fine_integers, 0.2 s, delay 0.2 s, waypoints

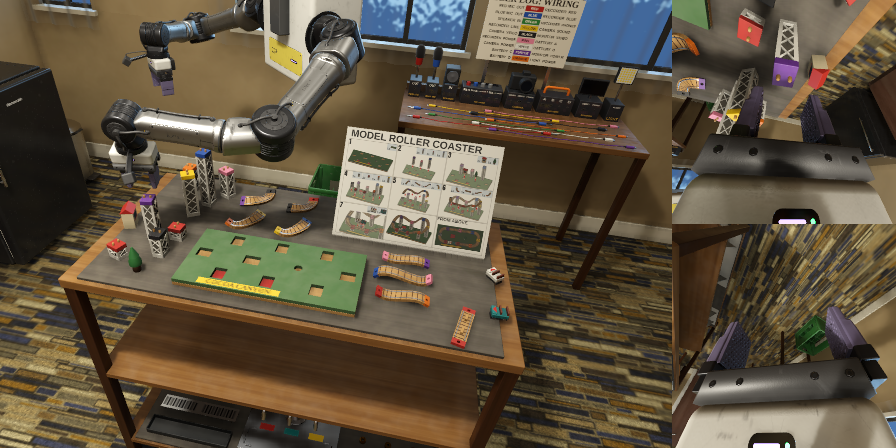R 385 -340 208, 0 0 -100, 0 -100 0, 94. L 610 221 185, -11 -18 -98, 84 -54 0, 48. Base. Camera 791 1279 782, -48 -65 -58, -83 56 6
38545,-33969,20756,31410,10,4,9400,61039,22070,18453,26544,14569,-2803,4831,0,0,0

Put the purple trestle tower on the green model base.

38560,-33982,20711,31412,10,1,9400,61205,21958,18053,26571,14539,-2748,4831,-3,-2,-3
